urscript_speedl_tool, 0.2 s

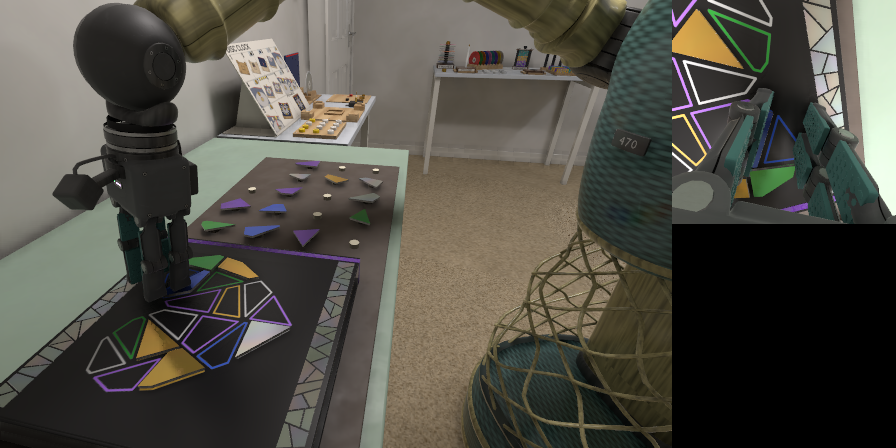R -212 260 341, -13 99 -5, -76 -7 65, 31. Camera 1110, 0 50 87, 100 0 0

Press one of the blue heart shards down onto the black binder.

speedl(in_tool([-0.008, -0.001, 0.035, 0.00, 0.00, 0.00]), a=5)
rq_move(184)
